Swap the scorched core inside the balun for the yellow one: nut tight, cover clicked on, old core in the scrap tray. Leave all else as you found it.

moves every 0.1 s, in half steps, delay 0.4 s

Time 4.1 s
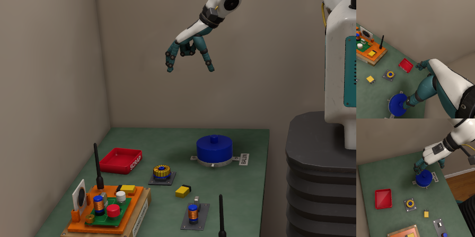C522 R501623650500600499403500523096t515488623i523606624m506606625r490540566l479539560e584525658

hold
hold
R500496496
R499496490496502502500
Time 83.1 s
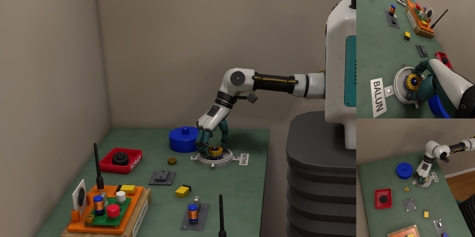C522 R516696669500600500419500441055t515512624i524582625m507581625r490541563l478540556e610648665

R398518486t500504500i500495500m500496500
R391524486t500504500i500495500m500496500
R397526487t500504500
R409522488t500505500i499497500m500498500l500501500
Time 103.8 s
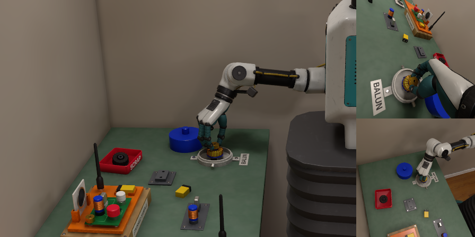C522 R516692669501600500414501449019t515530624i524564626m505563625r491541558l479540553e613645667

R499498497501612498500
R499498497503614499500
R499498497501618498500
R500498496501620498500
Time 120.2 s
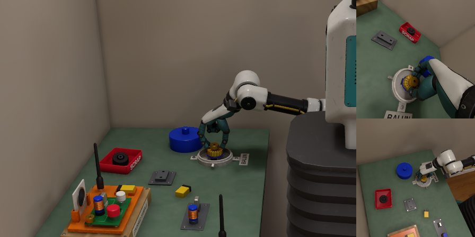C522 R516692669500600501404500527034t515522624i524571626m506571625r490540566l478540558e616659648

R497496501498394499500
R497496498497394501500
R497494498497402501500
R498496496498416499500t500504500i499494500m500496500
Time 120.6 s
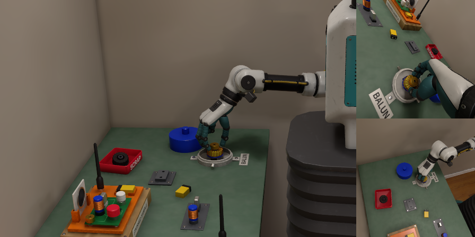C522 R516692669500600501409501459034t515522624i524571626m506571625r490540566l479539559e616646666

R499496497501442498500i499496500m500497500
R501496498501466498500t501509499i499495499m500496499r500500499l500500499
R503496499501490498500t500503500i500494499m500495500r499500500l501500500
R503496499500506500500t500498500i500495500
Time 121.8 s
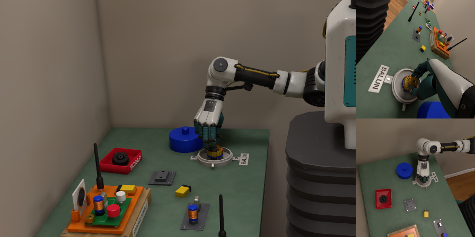C522 R516692669500600500452500412024t515527624i523566625m506564626r490540566l478539560e599648665

R500496496500604500500r500500497l500500498
R500496496502608501500l500500498
R499496497502610501500r500501497l500500498
R499496497502614501500
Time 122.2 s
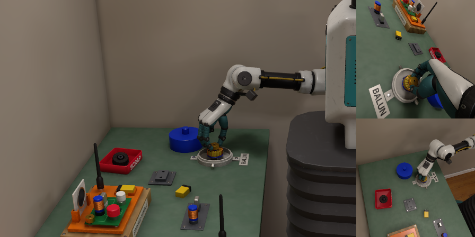C522 R516692669501600500407501464020t514530623i524565625m506564625r490540562l479540556e616646665

R499496497500616500500t504522492r500501498l500501498
R499496497501618498500
R499496497501618498500t505522492r500501498
R498496496501618498500
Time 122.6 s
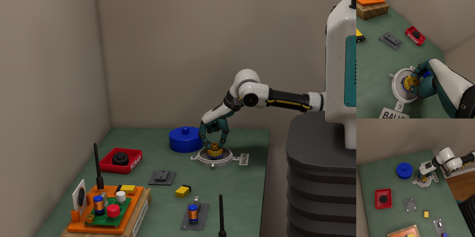C522 R516692669500600500405500532019t514530624i524564625m506564625r490540559l479540553e616660646

R498496496501612498500
R498496496501598498500r499502499l500501499
R498496496501578498500t503515495i498491497m500493497r500501500l500501500
R499496497501550498500t501504499i500498499m500498499r500499500l500500501
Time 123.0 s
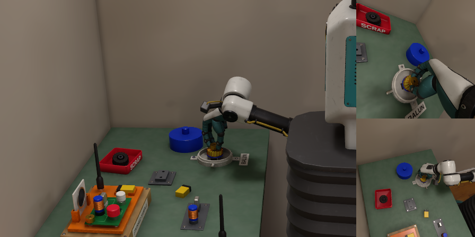C522 R516692669500600499455501589019t514530624i524564625m506564625r490541557l478541552e598670620

R499496497501528498500t500498500i500502500m500501500l500499501
Rt501497500i500504500m500503500
R499496497500504500500t501494500i500506500m500506500r500500501
Ri499506500m500506500r500500504l501500502
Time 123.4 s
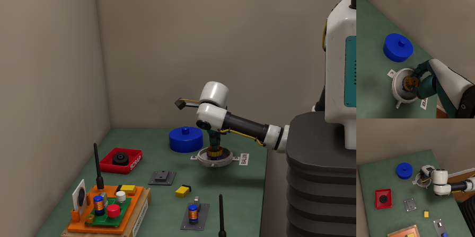C522 R516693669500600499518501598020t514529624i524564625m506564625r490543556l478542551e582668614

Ri499503500m500504500r500499503l501499506
R501496498t500499501r500499506
R501496498500482500500l500500503
R501496498500454500500r500500504l500500502
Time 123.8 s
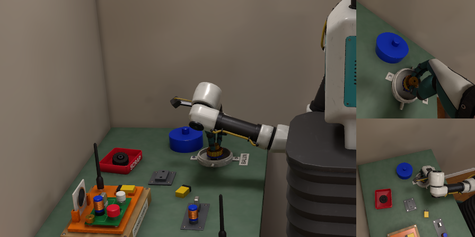C522 R516692669500600500530500595027t515526624i524568625m506568625r490541556l478541552e578668614

R503498499500422500500r500500502
R504498498502400501500r500500502
R504496498502388501500r500500502l500500501
R503496499501386503500
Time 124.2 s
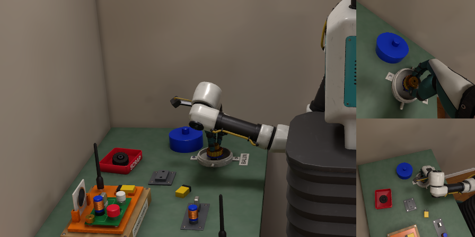C522 R516692669500600500527500596035t514522624i523571625m506572625r490540563l478540557e579668614

R500496500499384502500l501499501
R500498500499384502500
R499496497500384500500
R499496497500386500500
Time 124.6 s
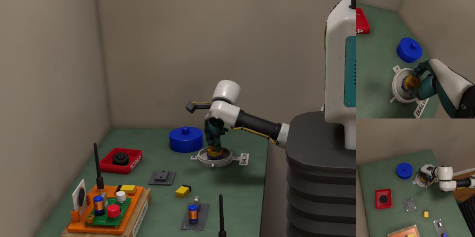C522 R516693669501600500467500595034t515522625i523571625m506572625r490540565l478540559e594670617

R499496497497390501500
R498498499497394501500
R498496499497398501500
R497496501497398501500
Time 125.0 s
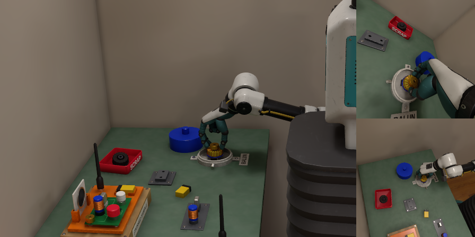C522 R516692669500600501411500545034t515522625i523571625m506572625r490540566l479539560e613664640

R497496501498398499500
R497496501498394499500
R498496499498394499500
R498494499499400502500
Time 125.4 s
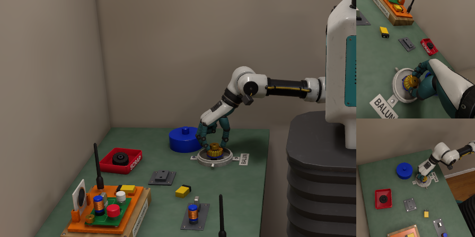C522 R516693669500600501403501476034t515522625i523571625m506572625r490540566l479539560e617648663

R498496496497416501500t500506500i500496500m500496500
R499496497498444499500i500489500m500489500
R499496497501468498500t500506500
Rt500501500i500495500m500495500
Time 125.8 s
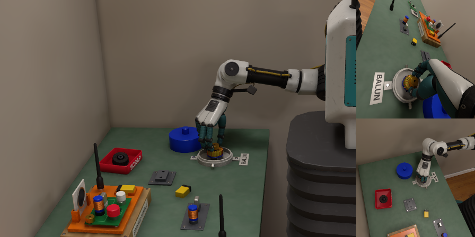C522 R516692669500600501441501419034t515522625i523571625m506572625r490540566l479539560e603647666

R503498499500504500500t500505498i500498499m500499499
R502498501500530500500t501515496i499494498m500496498r500500498l500501498
R502498501500554500500t502524492i498490496m499491496r500500497l500500497
R503496499501580498500t503524492i498488496m499489495
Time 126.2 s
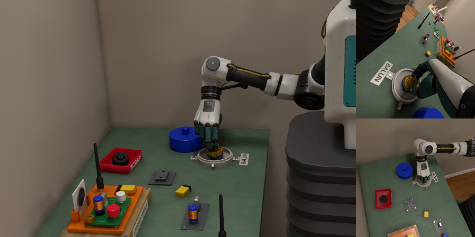C522 R515692669500600500480499402023t515527625i524565626m506564626r490540566l479539560e589650662

R504496498500596500500t503524492i498487496m499488495r500500497l501500497
R502496497502604501500t503523492i498486496r500500497
R502496497502602501500r500500497l501501498
R502496497500600500500r500500497l500500498
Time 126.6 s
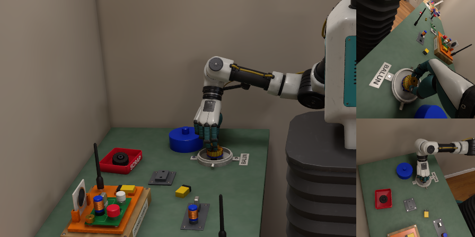C522 R516693669500600500465500406020t515529624i524565625m506564625r490540564l479539558e594649664

R500496496500602500500
R500498496502604501500r500501497l500500498
R500496496502608501500
R499496497502608501500
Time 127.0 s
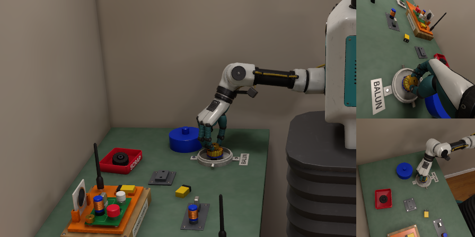C522 R516692669501600500415501447019t514530624i524564625m506564625r491540561l479540555e612645667

R499496497501612498500r499501499l500501499
R499496497501604498500t508523493r499501499
R499496497501590498500
R501496498501562498500t512523492m500486494r500501499l500501499
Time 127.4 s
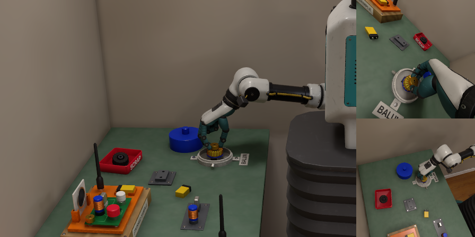C522 R516692669500600499401500512019t512530624i524564625m506564625r491541558l479540553e618655654

R503496499501534498500
Rt515523492r500501499
R500496496
Rt515523492i496487495m499488495
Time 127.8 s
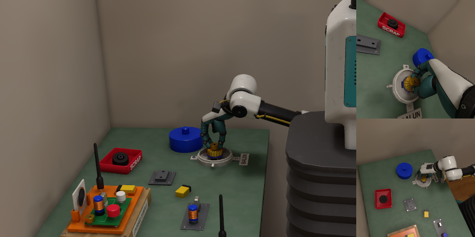C522 R516692669499600499430500571018t508530624i525562625m506565626r490541557l479541552e606668629

hold
Rt512517495i497489496m499491496
Rt504506499i500496499m500497499
Rt500499500i501501500m501501500
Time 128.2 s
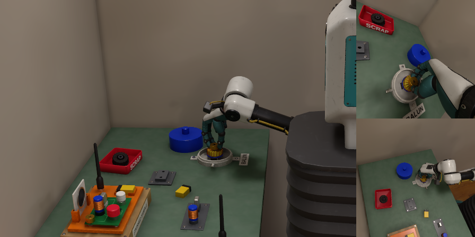C522 R516692669500600500441500581018t509531624i525563625m506563625r490542556l478542551e603669624

Rt500497500i501503500m501503500
Rt501495500i500505500m500505500
R499498497t504491500i499508499m500508499r500500503l500499504
Rt505493501i499505500m500508500r500499504l500499503
Rt504497500m500503500r500498507l501498506
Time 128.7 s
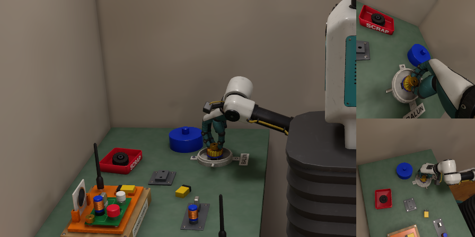C522 R516692669500600500441500581021t508530624i525565626m506565626r490542556l478542551e602670624

R500496500t503500500m500499500r500500504l500499503
R500482500m500498500r500500504l500500503
R498466499r500500502l500500502
R493448507r500500502
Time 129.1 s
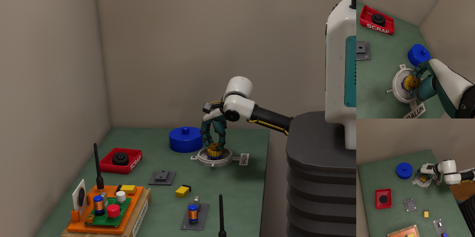C522 R516692669500600500441500581037t513521624i524572625m506574625r490542559l478541554e602670623

R484442518t500499500i499500500r500500502
R464454543l501500501
R447474566r500499501
R435490582
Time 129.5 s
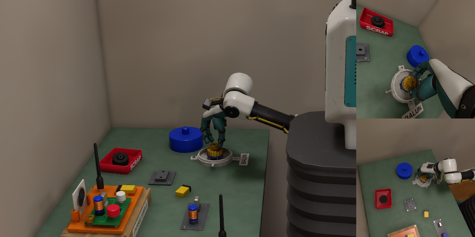C522 R516689669500600500441500581035t515522624i524572625m506572625r490541564l478540558e602669624

R433496585
R438496577
R446496568
R459496550
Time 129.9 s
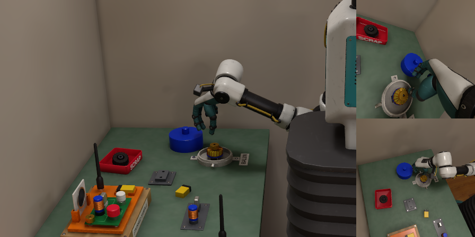C522 R509682679500600499441500581036t515521624i523572625m506572625r490541566l479539559e594666634

R473498532
R486496515
hold
R501496498
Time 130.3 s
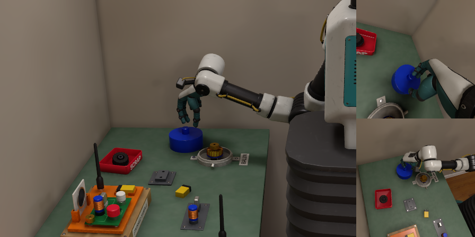C522 R497681694500600499441501581036t515521624i523572625m506572625r490540566l479539559e582660644

hold
hold
hold
hold
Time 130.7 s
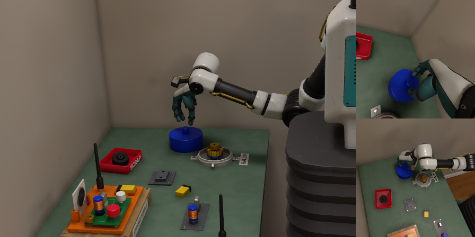C522 R494681697500600499441501581036t515521624i523572625m506572625r490540566l479539559e578658646

hold
R501508498
R500520500
R500530500
R498532499
R499528497
R501522498t500505500i500494500m500494500
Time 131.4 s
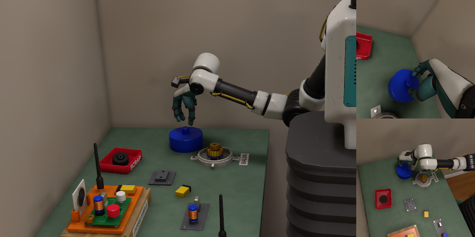C522 R494682697500600500441500581036t515521624i523572625m506572625r490540566l479539559e578658645

R501510498t500511500i500488500m500488500
R501504498t500511500i500488500m500488500
Rt500510500i500494500m500495500
Rt501502499i500497499m500499499
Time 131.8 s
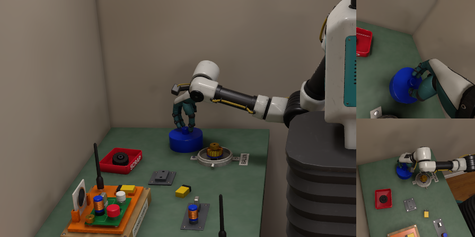C522 R494688697500600499441500581036t515521624i523572625m506572625r490540566l479539559e579659644

R502498497t502510496i499494497m500495497r500500498l500500499
Rt502518493i498489496m499491495r500500497l500500497
Rt502521493i498489496m499490496r500500497
R501486498t502521493i498489496r500500497l501500498
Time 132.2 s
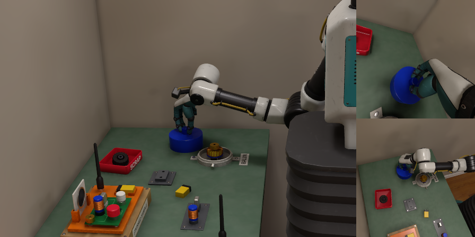C522 R494690697500600500441500581019t514529625i524563626m506562626r490540566l479539559e579660644

R501470498r500500497l501501498
R503450495r500500497l501501498
R507434488r500500497l500500498
R521432471r500500497l500500498
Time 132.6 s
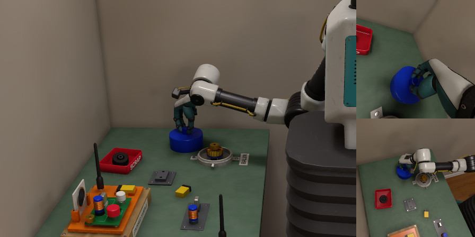C522 R494691697500600499441500581017t515530623i524562625m506561624r490540563l479540557e579660643

R540444447
R558464426501500498500r500501498l500501498
R570480411
R571490410
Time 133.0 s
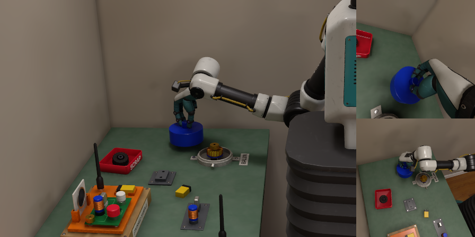C522 R494683697500600500441500581016t514530624i524562625m506561625r490540560l479540554e579659645

R567494412r499501499l500501499
R554496428
R538498446
R523498467r500502499
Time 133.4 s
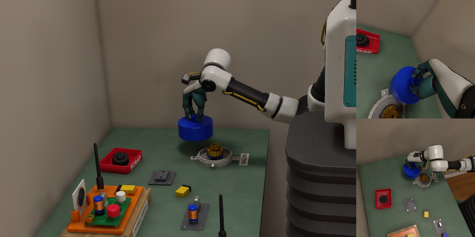C522 R504675685500600501441500581016t514530624i524562625m506561625r491541557l479541552e587663641

R510498485
hold
R499496497
R499496497
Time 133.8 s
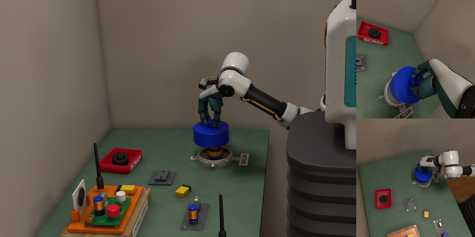C522 R515675671500600500441500581016t514530624i524562625m506561625r490542556l478542551e595668630

hold
hold
hold
R498498496
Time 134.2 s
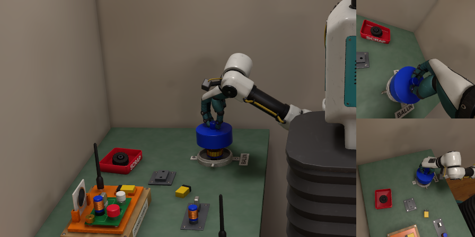C522 R516675669500600500441500581016t514530624i524562625m506561625r490543556l478542551e596668628

hold
hold
hold
hold
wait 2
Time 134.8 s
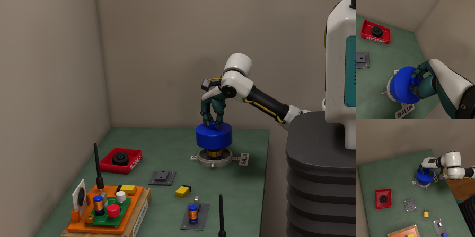C522 R516675669500600500441500581016t514530624i524562625m506561625r490543556l478542551e595668628

R500512500
R500530500
R501546498
R499548497
R499538497
R499526497
R501512498
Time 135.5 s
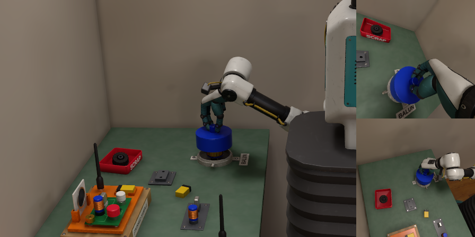C522 R516679669500600500441500581016t514530624i524562625m506561625r490543556l478542551e597669627

hold
hold
hold
hold
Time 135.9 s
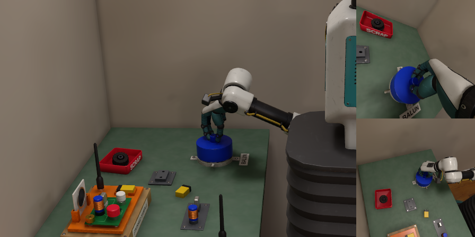C522 R516687669501600500441500581016t514530624i523562625m506561625r490543556l478542551e600669625

hold
R499506497
R499514497
R499522497500500500500
R499528497t502519494
R499530497
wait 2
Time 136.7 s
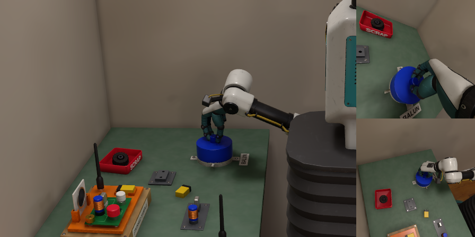C522 R516687669500600501441499581016t514530624i523562625m506561625r490543556l478542551e600669625

hold
R499518497t503515496i499492498m500493497
R499508497t503511497i499493498m500494498
R499500497t502509498i499494499m500496498
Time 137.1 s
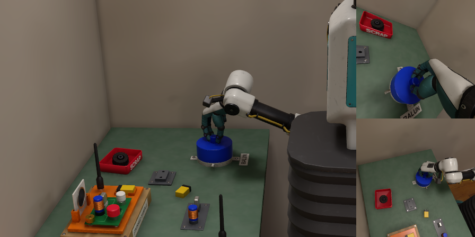C522 R516687669499600501441499581016t514530623i523562625m506561625r490543556l478542551e601669625

R499492497t502508498i499496499m500496499
R500490496t502507499m500497499
Rt501507499i500496499m500498499
Rt501506499
